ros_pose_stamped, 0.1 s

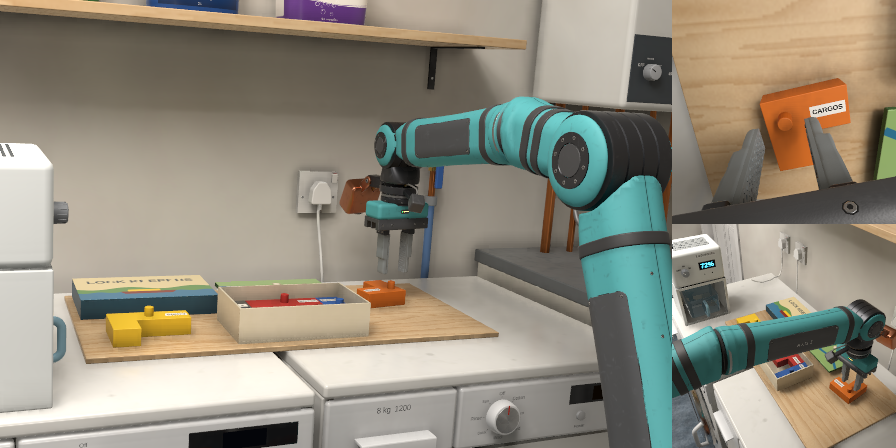R 806 -207 80, 0 0 -100, 12 99 0, 36. Base. Camera -343 864 428, 77 -62 -17, -62 -78 6
pose: {position: {x: 0.8063, y: -0.2069, z: 0.0798}, orientation: {x: 0.060, y: 0.998, z: -0.002, w: 0.001}}
gripper: {position: 0.0357}
base: {forward: 0.0000, left: 0.0000, turn_left: 0.000}

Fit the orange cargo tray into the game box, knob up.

pose: {position: {x: 0.8066, y: -0.2057, z: 0.0738}, orientation: {x: 0.060, y: 0.998, z: -0.002, w: 0.001}}
